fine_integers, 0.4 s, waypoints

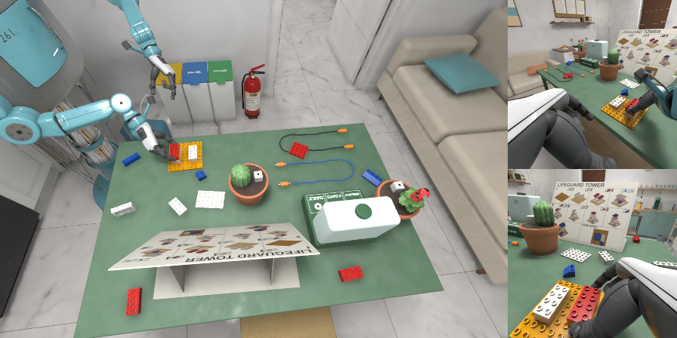R 552 -161 46, 59 14 -79, 26 -97 2, 38, tips 16 11 124, 16 83 125, 6 45 64. L 475 42 133, -11 -61 -79, -98 18 0, 46, tips 15 -5 124, 15 -89 125, 6 -43 74. Base. Camera 905 -634 756, -5 52 -85, 99 12 1
55173,-16107,4613,-28882,-3837,-9829,3788,1606,1081,12429,1568,8268,12525,632,4470,6357,47501,4167,13267,16488,-19735,5721,4631,1482,-488,12415,1525,-8891,12520,640,-4346,7381,0,0,0

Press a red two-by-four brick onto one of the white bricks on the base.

55359,-16121,3220,-28901,-3831,-9723,2252,1709,4862,11524,1890,4488,11529,632,4470,6257,47594,4166,13219,16488,-19731,5714,4594,1500,-484,12412,1520,-8890,12521,641,-4367,7367,-2,-2,0
